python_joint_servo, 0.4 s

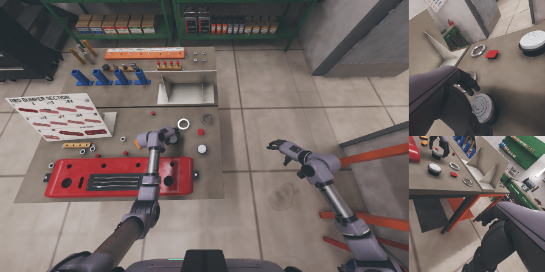R joints -20 49 114 58 -50 -22, 390 -391 142, 3 1 -100, 82 57 3, 96, tips 15 -12 123, 26 105 124, 5 106 125, -16 106 122, -40 102 103. L joints 11 0 82 26 -64 -45, 521 199 43, 2 -2 -100, -77 63 -3, 68, tips 15 -5 124, 24 -88 125, 5 -88 126, -11 -40 66, -27 -38 59. Torso joints 668. Base. Head 0 69. Camera 216 0 875, 36 0 -93, 0 -100 0
right.servo_j([-0.347, 0.853, 1.996, 1.021, -0.875, -0.385])
right.gripper.move(0.096)
right.move_thumb(0.015, -0.012, 0.123)
right.move_index(0.026, 0.105, 0.124)
right.move_middle(0.005, 0.106, 0.125)
right.move_ring(-0.016, 0.106, 0.122)
right.move_little(-0.040, 0.102, 0.103)
left.servo_j([0.189, 0.002, 1.432, 0.458, -1.114, -0.785])
left.gripper.move(0.068)
left.move_thumb(0.015, -0.005, 0.124)
left.move_index(0.024, -0.088, 0.125)
left.move_middle(0.005, -0.088, 0.126)
left.move_ring(-0.011, -0.040, 0.066)
left.move_little(-0.027, -0.038, 0.059)
torso.move(0.668)
base.move(0.000, 0.000, 0.000)
head.move(-0.001, 1.201)

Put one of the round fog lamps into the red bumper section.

left.servo_j([0.189, 0.001, 1.425, 0.457, -1.107, -0.788])
left.gripper.move(0.054)
left.move_thumb(0.015, -0.014, 0.124)
left.move_index(0.023, -0.081, 0.125)
left.move_middle(0.005, -0.081, 0.126)
left.move_ring(-0.011, -0.040, 0.065)
